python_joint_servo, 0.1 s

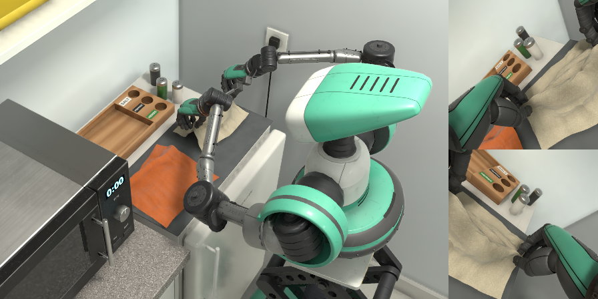R joints 38 86 -38 116 60 -52 39, 499 -375 920, 4 -1 -100, 100 -4 4, 0, tips 22 41 124, 21 57 126, 4 55 125, -13 55 121, -28 57 110. L joints 69 -7 -67 75 25 -81 51, 532 -186 921, 3 -1 -100, -95 31 -4, 0, tips 20 -43 123, 21 -58 127, 4 -54 126, -13 -55 121, -28 -57 110. Torso joints 247. Base. Camera -111 995 2211, 29 -63 -72, -89 -46 5
right.servo_j([0.659, 1.505, -0.670, 2.016, 1.039, -0.904, 0.687])
right.gripper.move(0.000)
right.move_thumb(0.022, 0.041, 0.124)
right.move_index(0.021, 0.057, 0.126)
right.move_middle(0.004, 0.055, 0.125)
right.move_ring(-0.013, 0.055, 0.121)
right.move_little(-0.028, 0.057, 0.110)
left.servo_j([1.208, -0.118, -1.167, 1.308, 0.429, -1.406, 0.894])
left.gripper.move(0.000)
left.move_thumb(0.020, -0.043, 0.123)
left.move_index(0.021, -0.058, 0.127)
left.move_middle(0.004, -0.054, 0.126)
left.move_ring(-0.013, -0.055, 0.121)
left.move_little(-0.028, -0.057, 0.110)
torso.move(0.247)
base.move(0.000, 0.000, 0.000)

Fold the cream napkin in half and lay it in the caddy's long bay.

right.servo_j([0.669, 1.524, -0.659, 2.033, 1.041, -0.908, 0.705])
right.move_thumb(0.022, 0.044, 0.123)
right.move_index(0.021, 0.055, 0.126)
left.servo_j([1.254, -0.098, -1.200, 1.335, 0.463, -1.411, 0.932])
left.move_thumb(0.021, -0.046, 0.122)
left.move_index(0.021, -0.054, 0.125)
left.move_middle(0.004, -0.054, 0.125)
base.move(0.000, 0.000, 0.001)
